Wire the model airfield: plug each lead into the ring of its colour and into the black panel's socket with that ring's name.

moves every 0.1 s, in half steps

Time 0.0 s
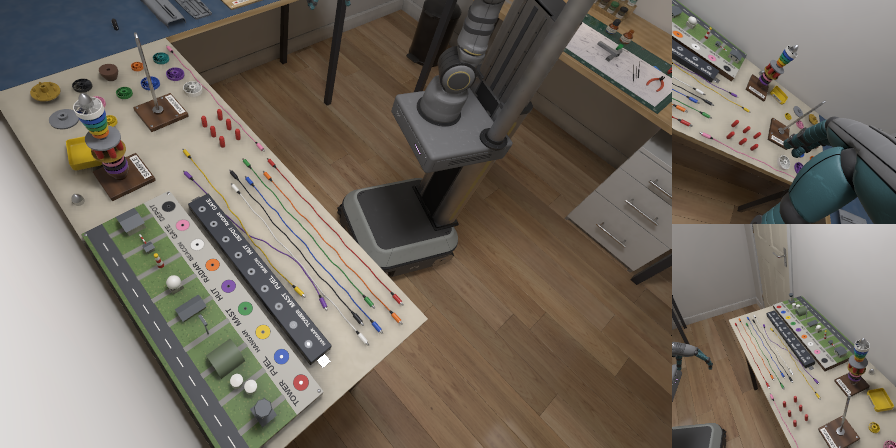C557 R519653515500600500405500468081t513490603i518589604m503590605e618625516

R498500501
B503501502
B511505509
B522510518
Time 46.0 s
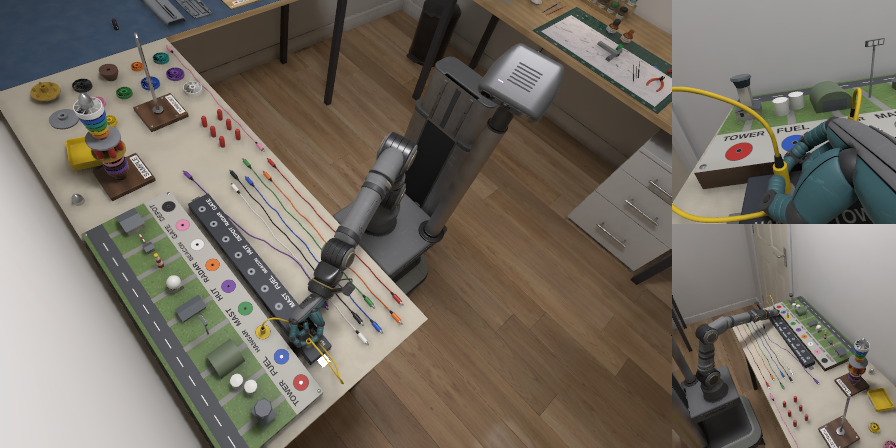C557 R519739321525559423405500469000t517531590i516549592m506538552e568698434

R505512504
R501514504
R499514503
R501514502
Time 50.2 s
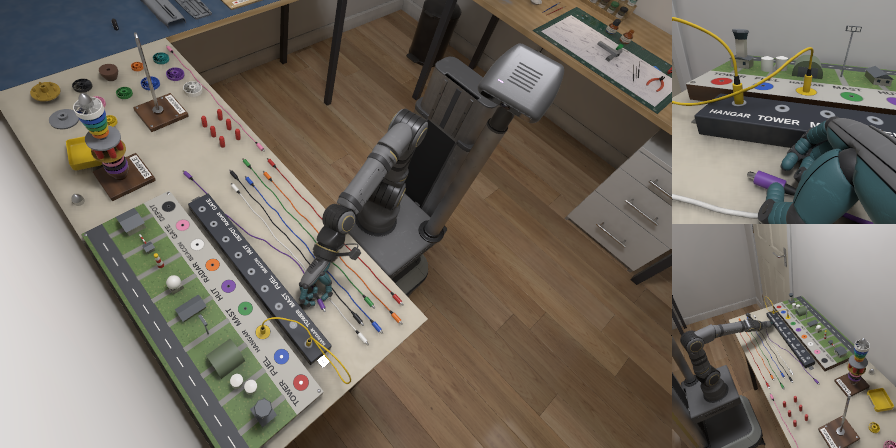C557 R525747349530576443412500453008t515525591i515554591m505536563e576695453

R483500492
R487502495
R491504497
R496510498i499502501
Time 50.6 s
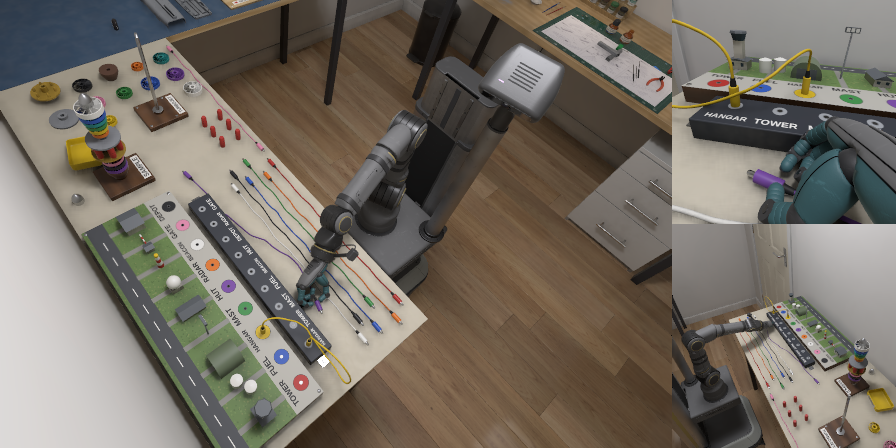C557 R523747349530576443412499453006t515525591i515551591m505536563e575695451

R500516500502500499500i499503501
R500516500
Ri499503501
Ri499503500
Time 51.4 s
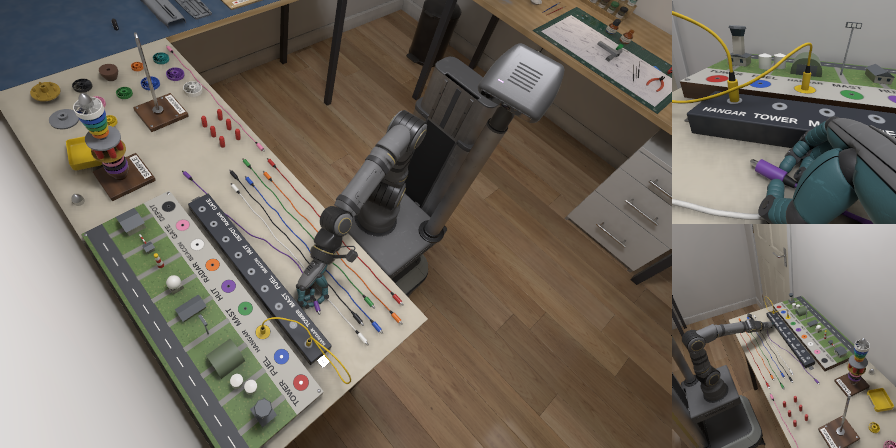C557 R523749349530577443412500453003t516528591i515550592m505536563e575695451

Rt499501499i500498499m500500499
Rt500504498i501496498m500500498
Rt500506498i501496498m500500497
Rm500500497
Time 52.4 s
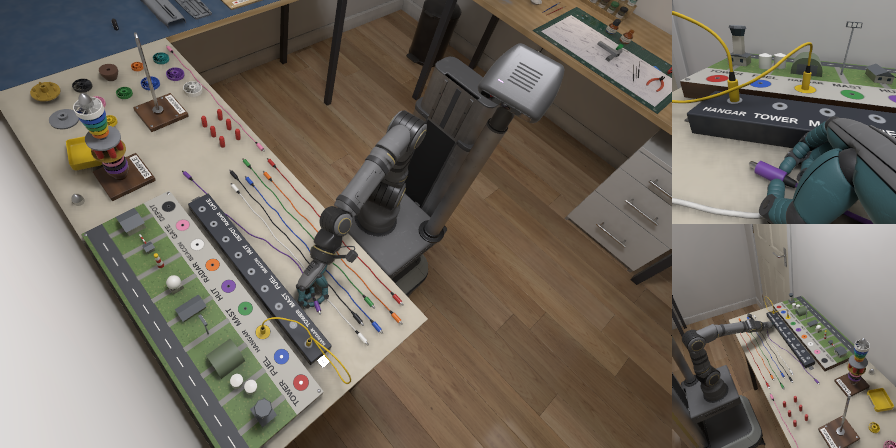C557 R523749349530577443412500453002t516528591i515548591m506536556e575695451

R498484501501500502500t500507497i501494497m500501498
R497464499503498505500t500509496i501492496
R493446500508494512500t500508497i501493497
R487442502512490518500t500504498i501496498m500501499
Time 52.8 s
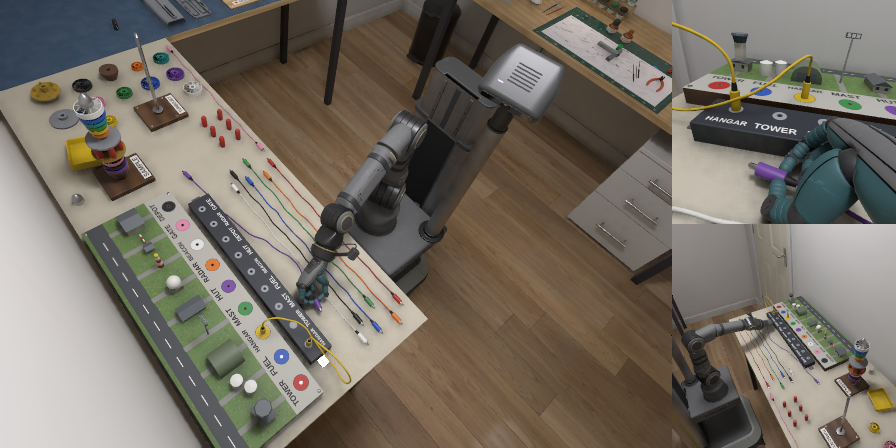C557 R523746349529578444412499453001t515529590i515548591m506537554e576695452

R482442502515486526500
R478442503518484531500i501496498
R475444502521484534500m500500501
R472446505522484536500
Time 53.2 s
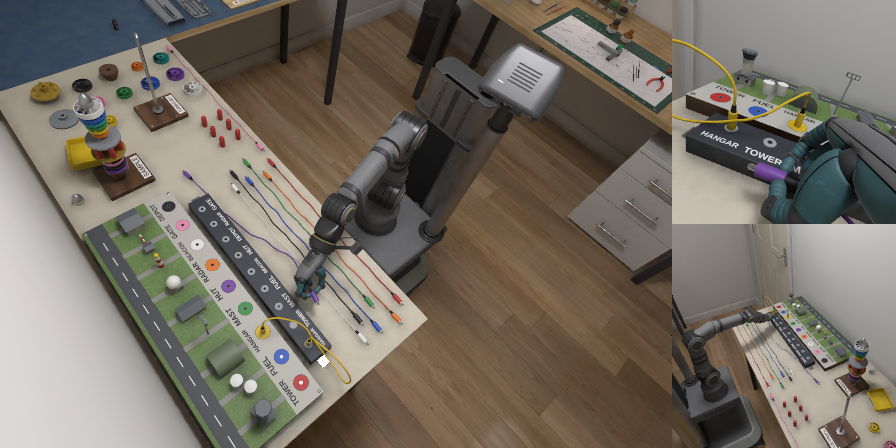C557 R519735349519588457418489444002t514528590i516548591m505538553e575695451

R467452505522482536500
R463456506522482536500
R458462506522482536500
R455466509522482536500
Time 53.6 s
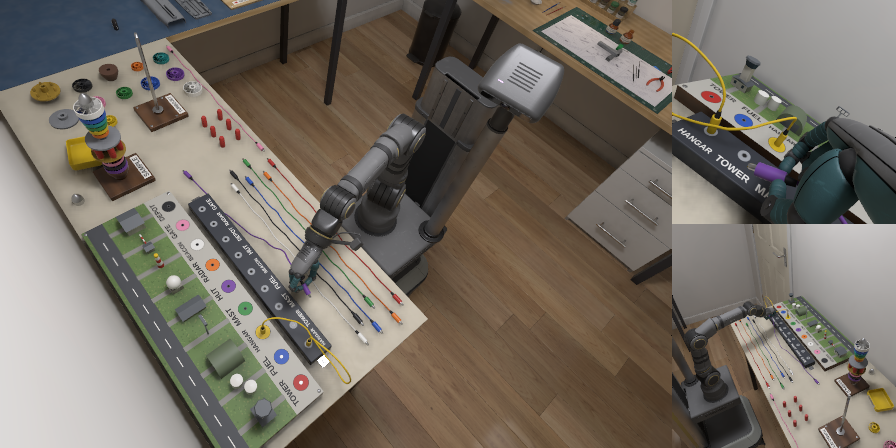C557 R513727351502595470428481433002t514528590i516548591m505538554e574695448

R452470511522482536500
R447474511523484535500
R445476511523484535500
R445476511522482536500
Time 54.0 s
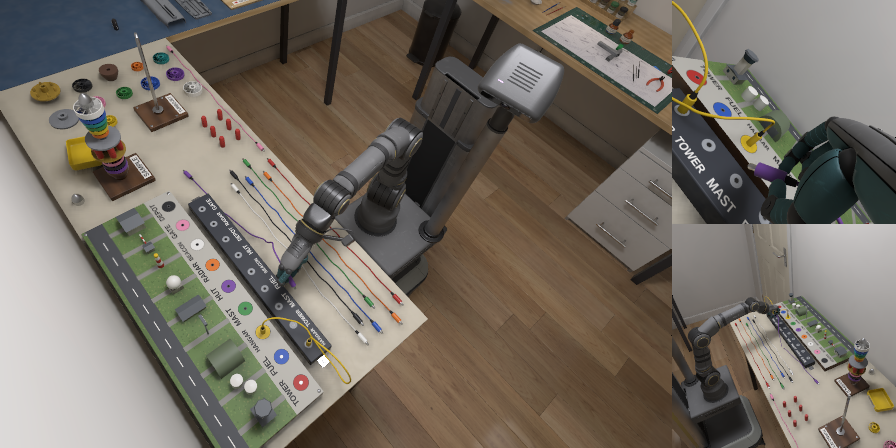C557 R505723353486597482439477424002t514528590i516548591m505538554e571696444

R446476510522482536500t501505498i501495498m500500499
R445478511522482536500t501506497i501494497
R445480511522484536500t501507497
R444480514522482536500t501508496i501493496
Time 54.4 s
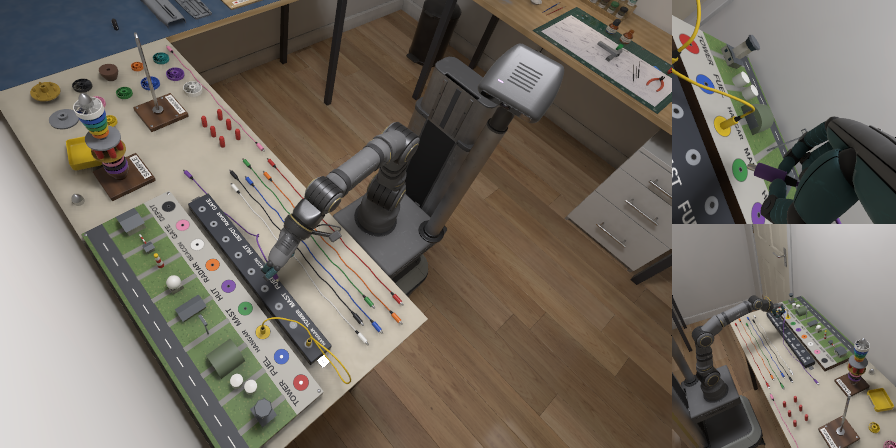C557 R493718355464593494454477414002t515528590i516548592m505538553e569696441

R446480512522482536500i501492496
R445480511522482536500
R446486510522484536500t501508497
R447494507522482536500
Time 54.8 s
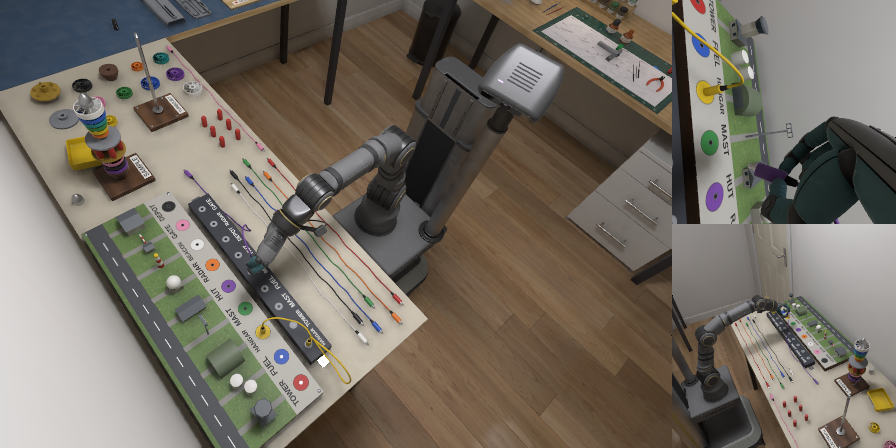C557 R483714358445584501469481407002t515529590i515548591m505538553e566697438

R449506503522482536500
R451520499522482536500t501506498i501495497
R456540491522484536500t501506497i501494496
R461556488521484534500t501504498i501496498
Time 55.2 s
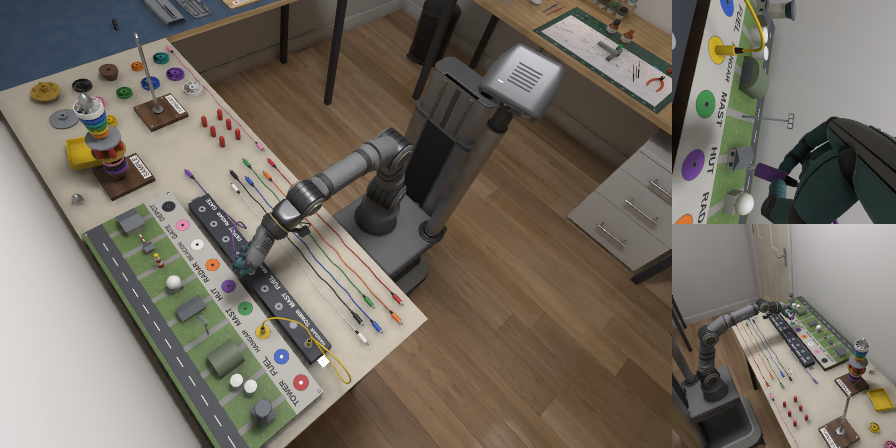C557 R474717358428569505483489402002t515529590i515548591m505538553e565698437

R467566484517486529500
R474566486513488523500t501504499i501497499
R482558491510492515500m500500501
R489548495
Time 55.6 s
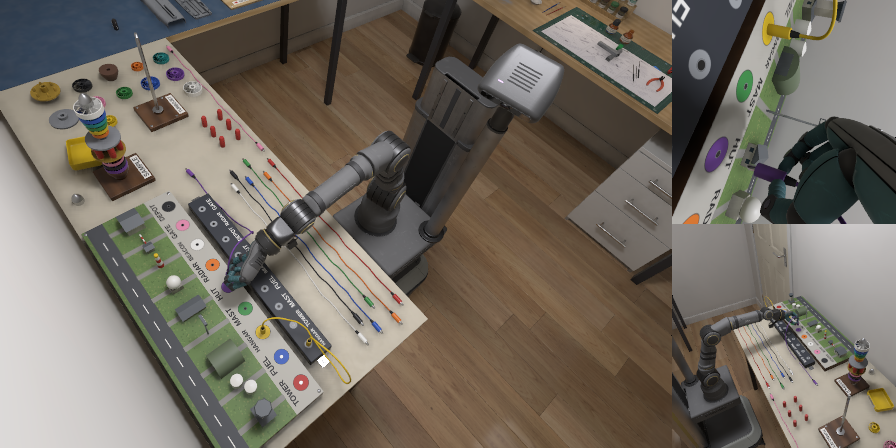C557 R469728355418557505491496400002t515528590i516548592m505538553e563699435

R496530498
hold
hold
hold
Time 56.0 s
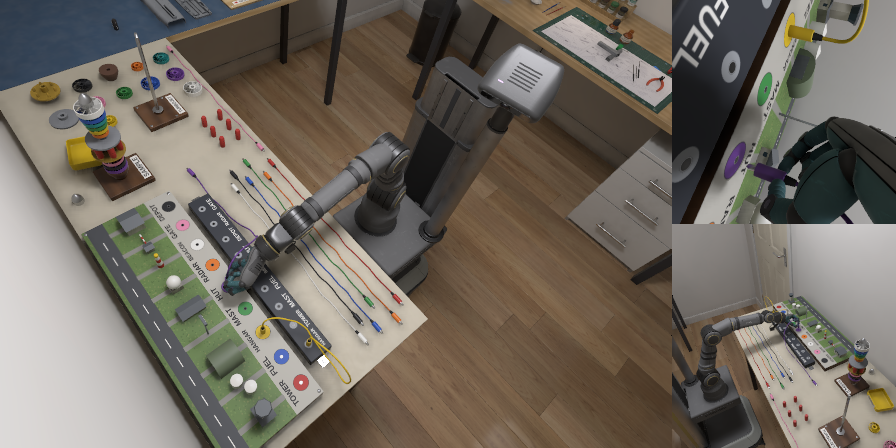C557 R468732355417556505492497400002t515528591i516548592m505538554e563699434

hold
hold
hold
hold
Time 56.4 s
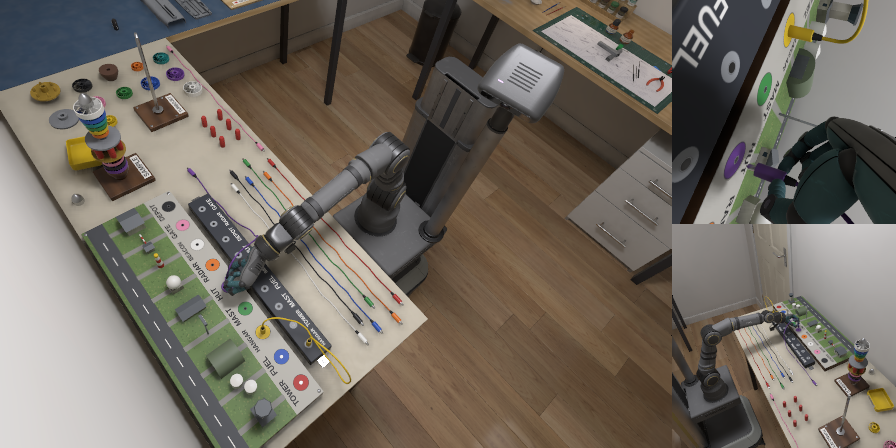C557 R468731355417556505492497400002t515528591i516548592m505538554e563699434

hold
hold
hold
hold
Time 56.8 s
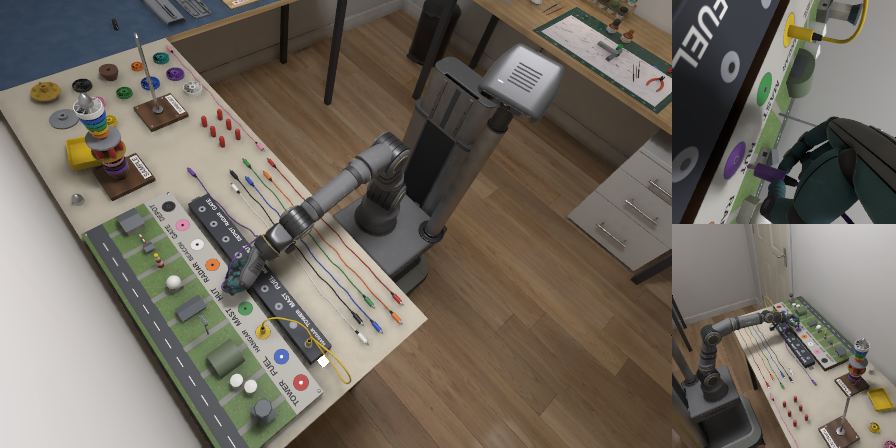C557 R468731355417556505492497400002t515528591i516548592m505538554e563699434

hold
R498504501500500493500
R498508501499500488500
R498512501498500487500
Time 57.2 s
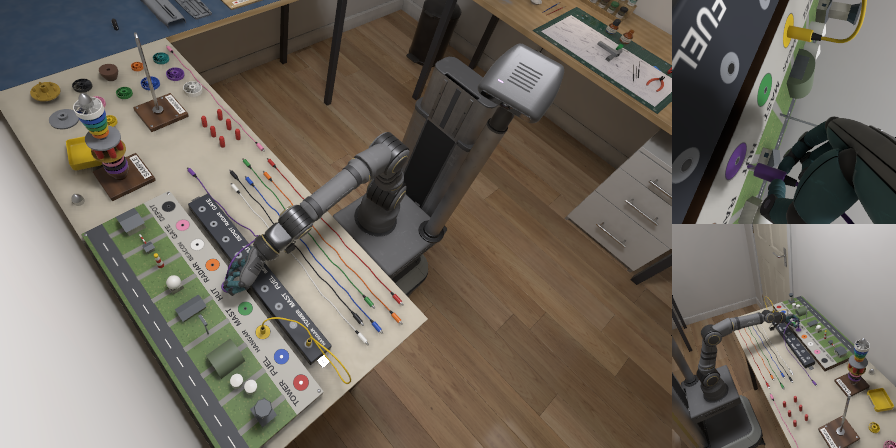C557 R468732355419559505492497400002t515528591i516548592m505538554e562699434

R498512501498500489500
R498512501
R498512501501500497500
hold
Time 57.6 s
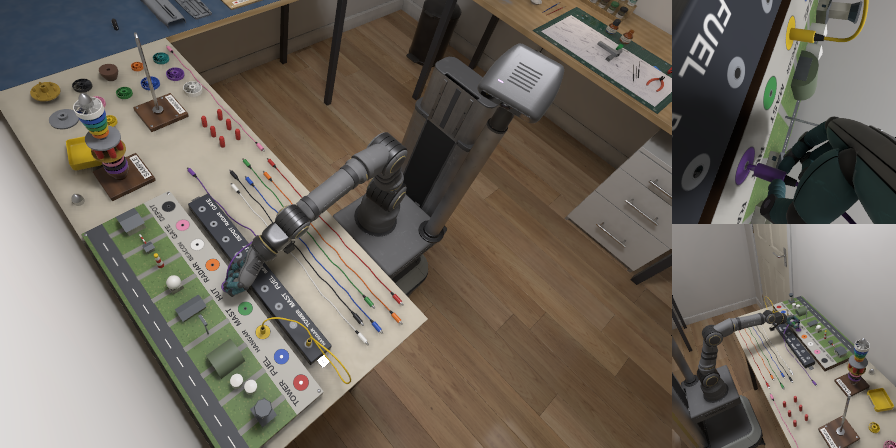C557 R468734355422562504492497400002t515528591i516548592m505538554e561699434

R497506499
R499504498
R499504498
R503504501t501504498i500496497
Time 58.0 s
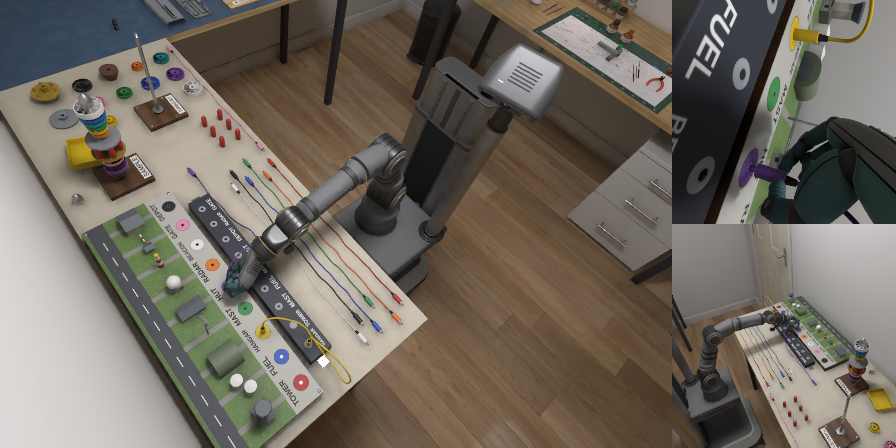C557 R468735355422562505492497400002t515528591i516548592m505538554e561699433

R502504503t501505498i500495497m500500499
R501504504t502506498i501494497
R496504505t501507497
R492506503i501493496
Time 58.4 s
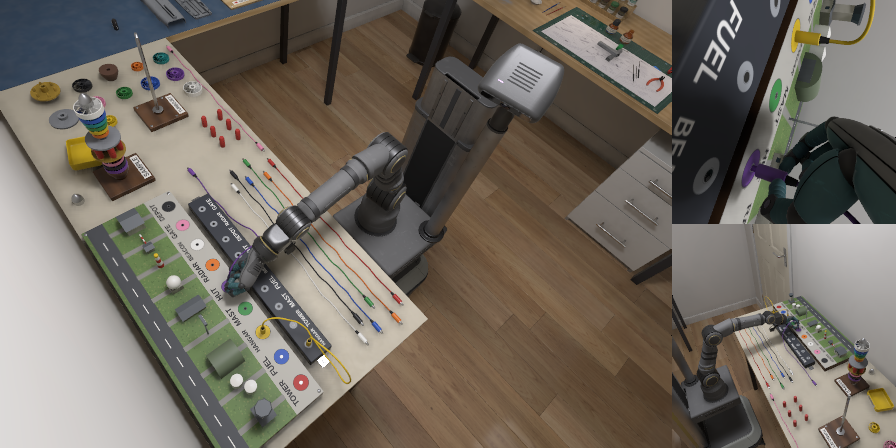C557 R469735355422562505492497400002t515529590i516548591m505538553e561699434

R490506499t501508496i501492496
R495506496
R499504496
R503504498
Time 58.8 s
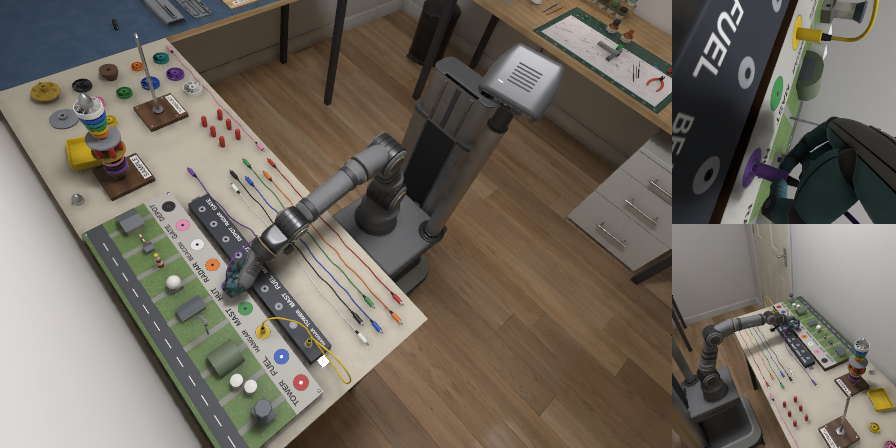C557 R468736355422562505492497400001t514529590i515548591m505538553e561700433

R502504503
hold
R497504502
hold
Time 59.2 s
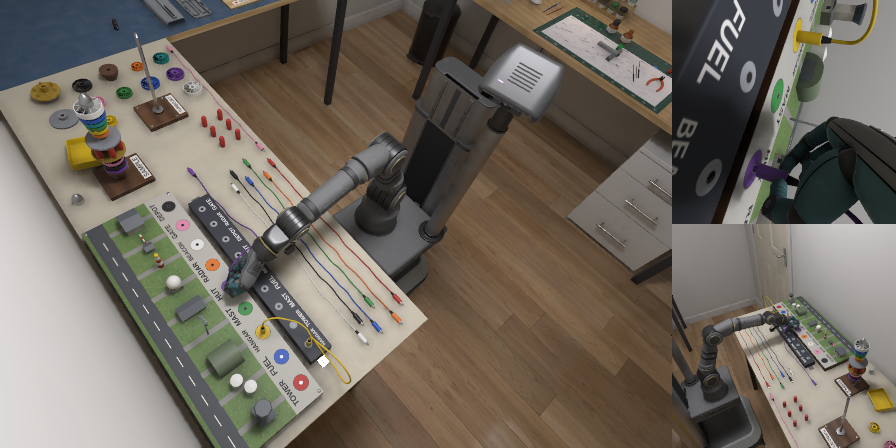C557 R468736355422562504492497400001t514529590i515548591m505538553e561699434

hold
hold
hold
R496506505t502510496i502489494
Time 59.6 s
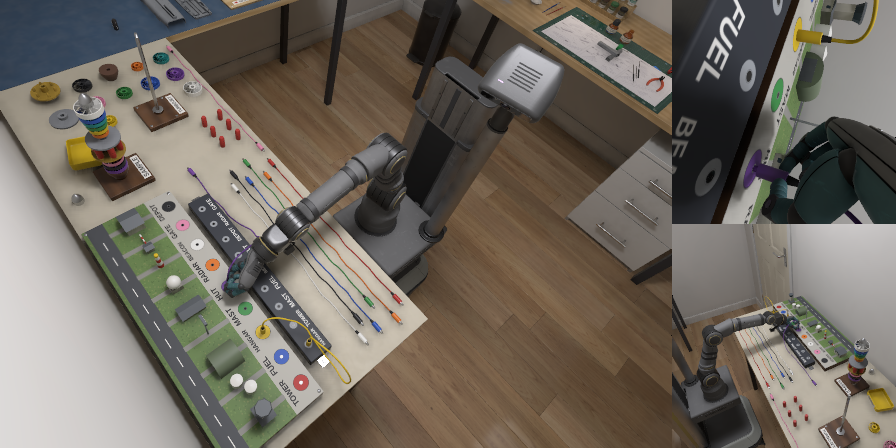C557 R468736355422562504492497400001t514529590i515548591m505538553e561699434

R496508505t504517490i504483488m500500501
R496512505t505523485i505478482
R498514501i504477481m500499500
R496514498t505523485m500500499
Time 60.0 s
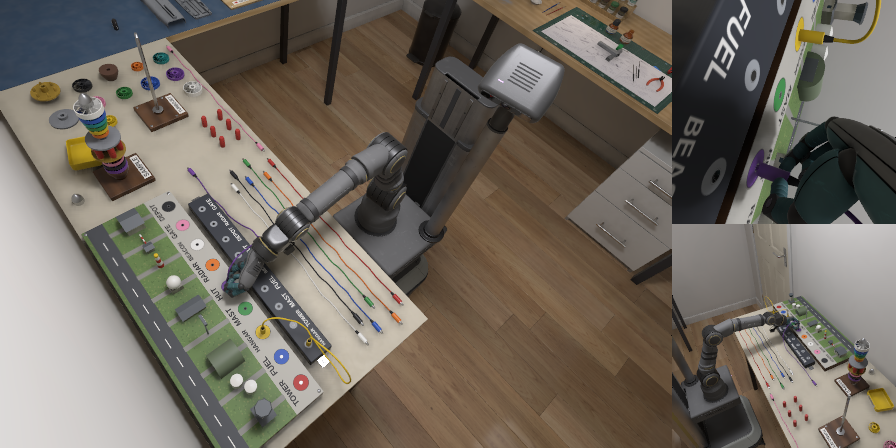C557 R468737355422562504492497400001t514530589i515549592m506538554e561699434

R495514496
R493514500
R492512503
R494512506
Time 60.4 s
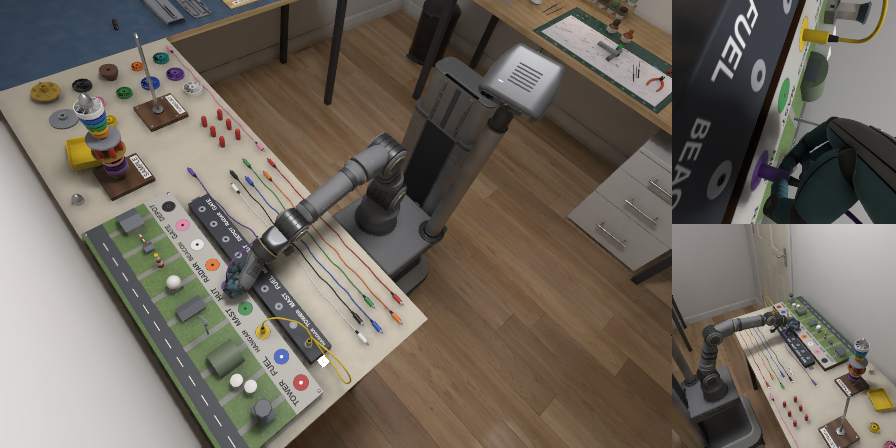C557 R468738355422562504492497400001t514530590i515548592m505538553e561700433

R498512508
R499514506
R499514503
R498516501
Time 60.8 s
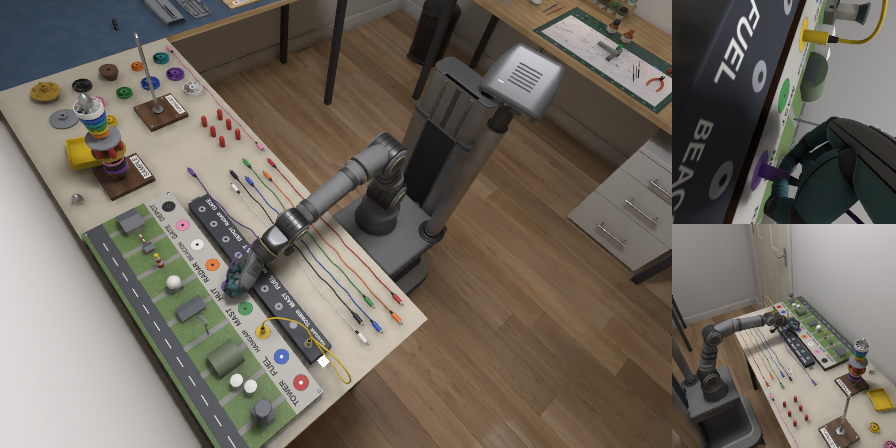C557 R468738355421562504492496400000t513530590i515549592m505538553e561699434

R497518502
hold
hold
R497508502t505518489i505481486
R497500502t502506497i502492496
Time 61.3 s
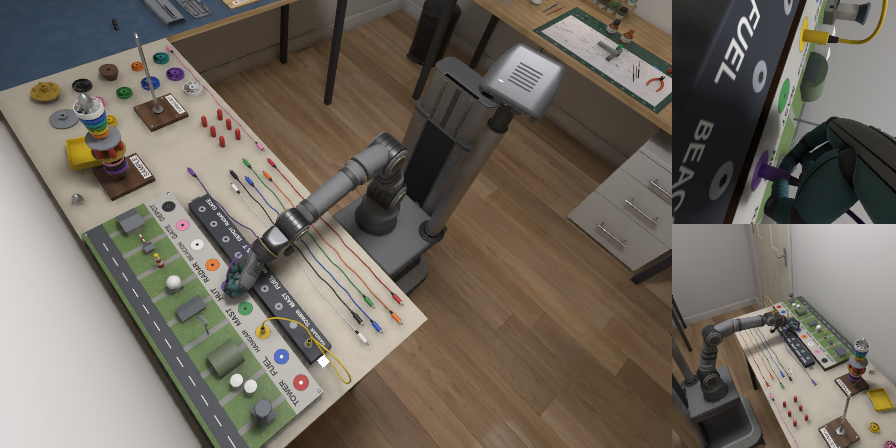C557 R468738355422562504492496400000t513530590i515549592m505538553e561699434

R497496502t500499500i500500501
Rt500499500i500501500
R504492502t500498500i499502500
R513488501t500498500i499502499
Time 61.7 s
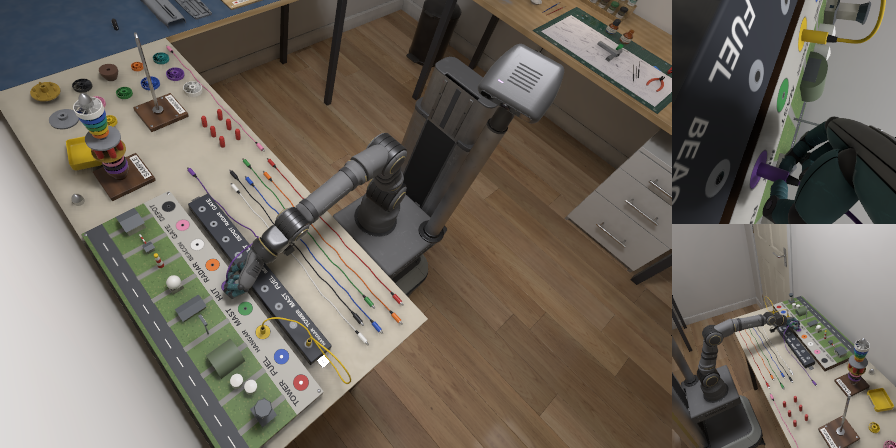C557 R468737355422562505492497400003t513529590i515551593m505538553e561699434

R524478500t500494500i499506499m500500501
R533470499m500499505
R534450504t501496501i500503500m500498506
R532430512499502498500m500499506
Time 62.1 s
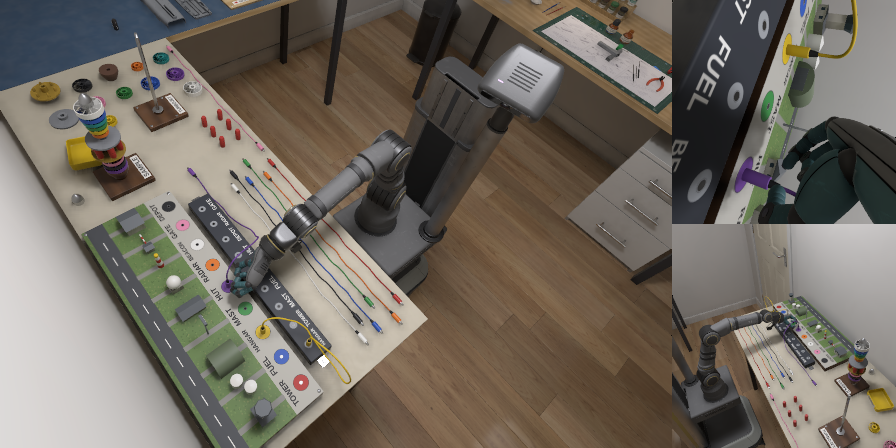C557 R473732355422562505492497400010t513523590i514556592m506537557e564698436

R528406527499506498500m500500505
R522396540499510498500
R503410565499516496500
R478432589498522494500t500501499i500499499
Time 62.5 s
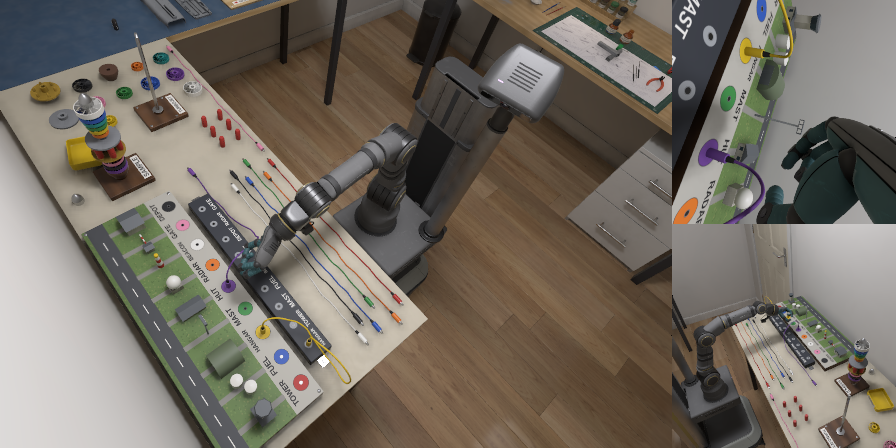C557 R477716362423563508487497401011t514523591i515556592m505537562e568696441

R454462608498526494500t500501500i500499500m500500501
R439482613498528494500i500499500
R433496615500528493500t500503499i500497499m500500499
R431500616500530493500t500500499i500499500m499500500
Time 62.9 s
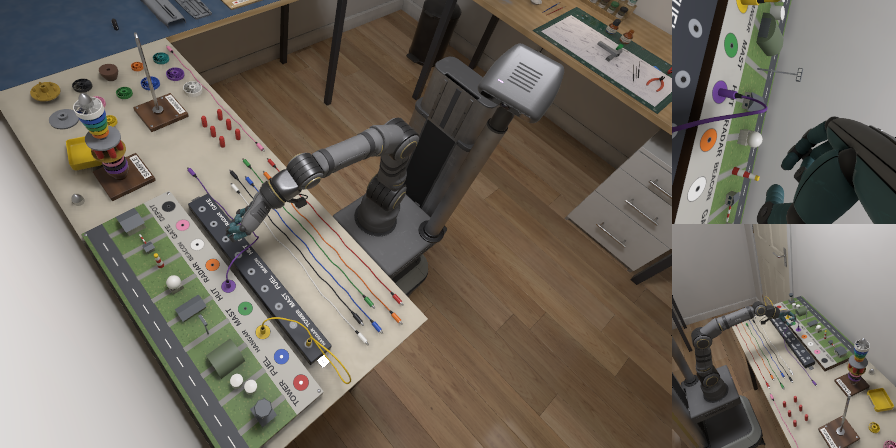C557 R469711382428566520471496404009t514524591i515555591m505537562e569696445

R431500616498530494500t501500500
R433500615498530494500t500499500m500500501
R431500616498528494500t500500501
R431502616498528494500
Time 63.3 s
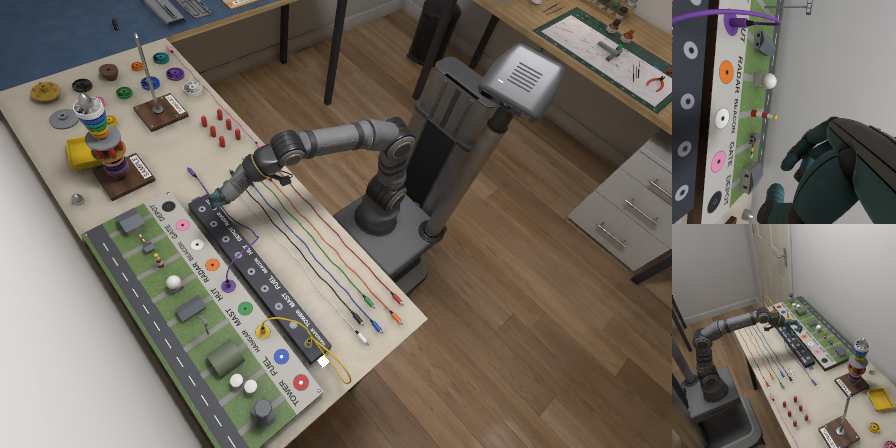C557 R457711403435569531454497411009t514524590i515554592m505536562e566696445

R433510615498528494500t500501500
R435524611498528494500
R439546603498528494500
R444568593499526496500
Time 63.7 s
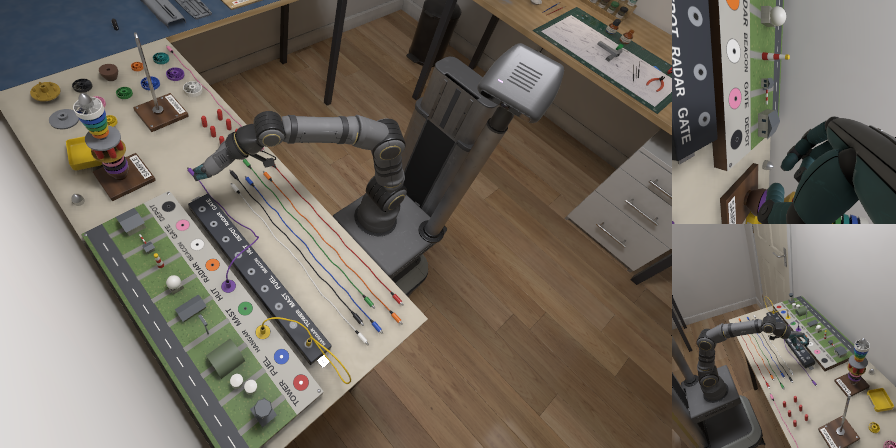C557 R446715423444572540440498420008t515525590i515554592m505536563e560697444

R452588578499522496500
R459596564499520496500
R467588551499516496500
R475574538501512497500
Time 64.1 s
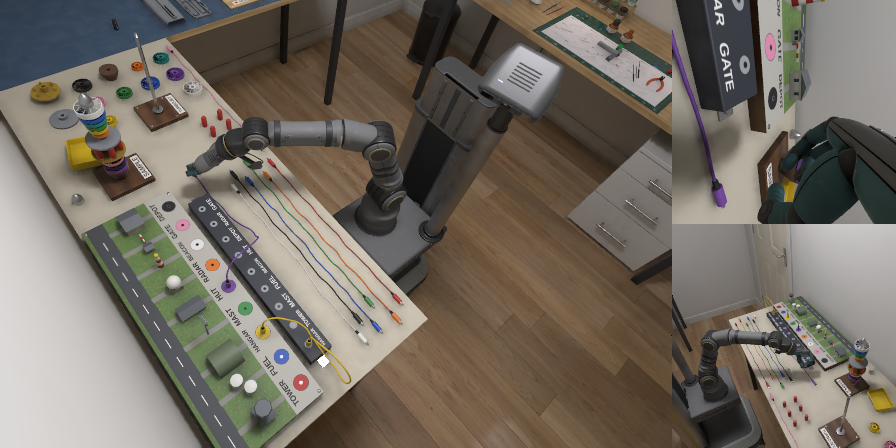C557 R439730435452574547430499428008t515525590i515554592m505536563e556699443

R485546524
R493522512500504500500
hold
hold
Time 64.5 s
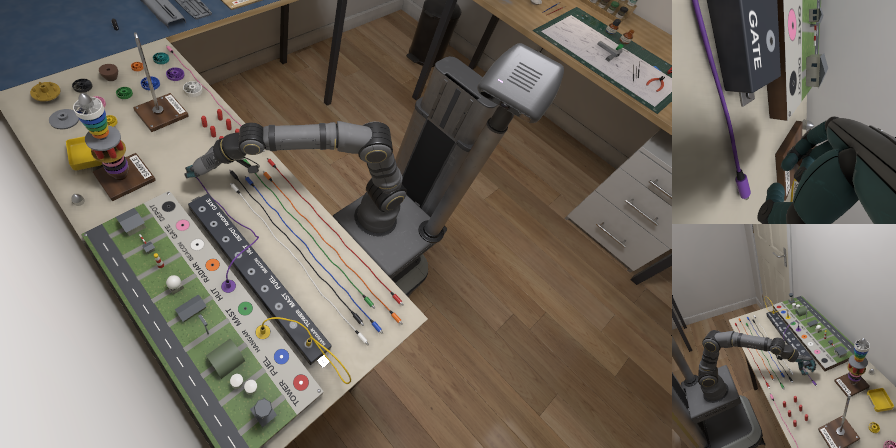C557 R437736439454574548428500431008t515525590i515554592m505536563e554700443

hold
R492512506e492504491
R482526512
R473538518
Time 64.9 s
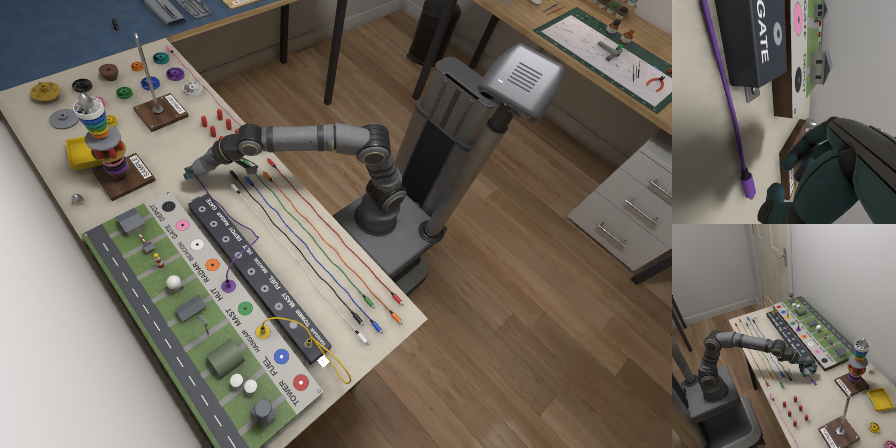C557 R436739440454574548428500431008t515525590i515554592m505536563e553700442

R471542522
R476542518
R482538512500498500500
R490534507
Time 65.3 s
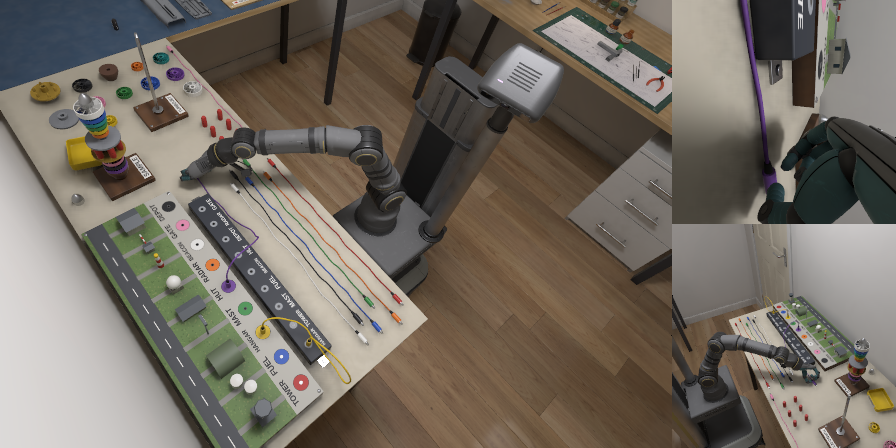C557 R432746443453574548428500431008t515525590i515554592m505536563e549702442

R495526503
R500518500
hold
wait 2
Rt501504500i501495500
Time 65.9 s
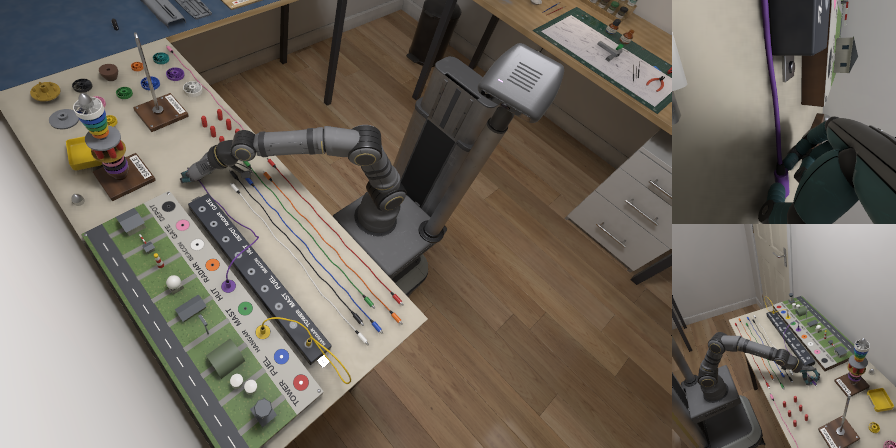C557 R431748443453574548428499430008t514525590i515554591m505536563e548702442

hold
R500506500
Ri500495500
Ri500495500
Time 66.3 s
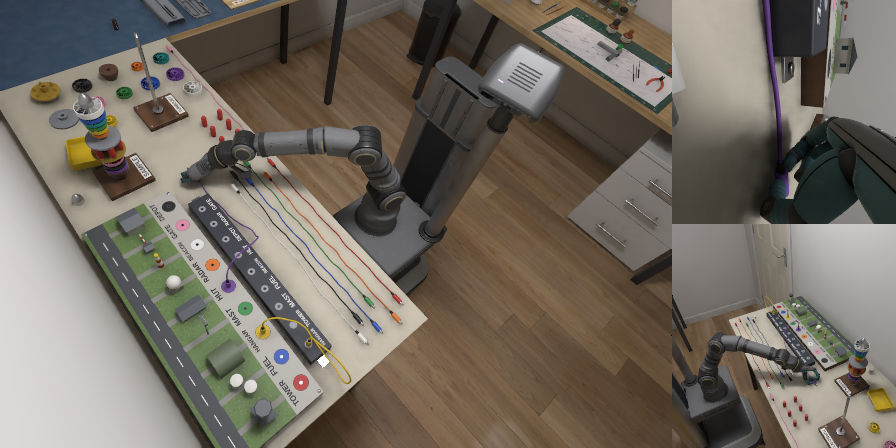C557 R431748443453574548428499430003t515528590i515551592m505536563e548702442

Rt500497500i500499500
Rt500500499i500498498m500500499
Rt501502498i501496497m500500497
R500506500t501504499i501495498
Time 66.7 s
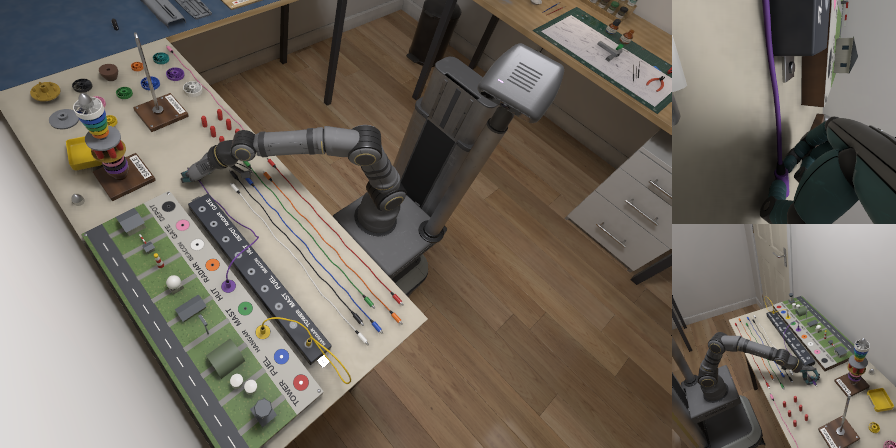C557 R431748443453574548428499430003t514528589i515550590m505537561e548702442

Rm500500497
Rm500500497
hold
Rm500500497
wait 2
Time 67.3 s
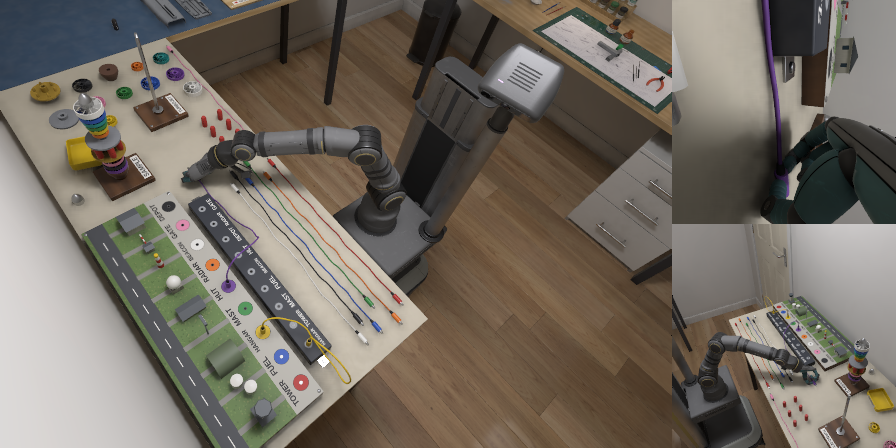C557 R431748443453574548428499430002t514528590i515549591m505537556e548702442

R499486498499502498500t501506498i501494498m500500498
R502464496496502498500t501507497i501493497m500500498
R506440491488506496500i501493497
R512430485479510495500t501504498i501496498m500501498
